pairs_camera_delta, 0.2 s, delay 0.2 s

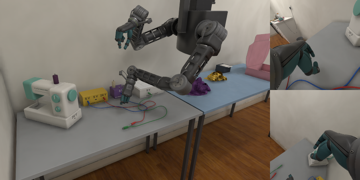R -67 -237 992, -19 96 23, -70 4 -72, 10, tips 15 29 124, 15 65 126, 7 43 74, -10 40 66. L -92 85 1191, -36 85 38, -1 -41 91, 11, tips 17 -29 107, 18 -66 108, 7 -43 74, -10 -40 66. Base. Camera 1443, 1 -92 -40

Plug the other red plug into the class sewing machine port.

R: position x=+0 y=+0 z=+0 grip=+1 thumb thumb_x=+0 thumb_y=+0 thumb_z=+0 index index_x=+0 index_y=+0 index_z=+0 middle middle_x=+0 middle_y=+0 middle_z=+0 ring ring_x=+0 ring_y=+0 ring_z=-1 | L: position x=+56 y=+26 z=-47 rotation rx=-0.6 ry=-18.9 rz=-7.7 grip=+1 thumb thumb_x=+0 thumb_y=+0 thumb_z=+0 middle middle_x=+0 middle_y=+0 middle_z=+0 ring ring_x=+0 ring_y=+0 ring_z=+0 | base forward=+0 left=+0 turn_left=+0.0
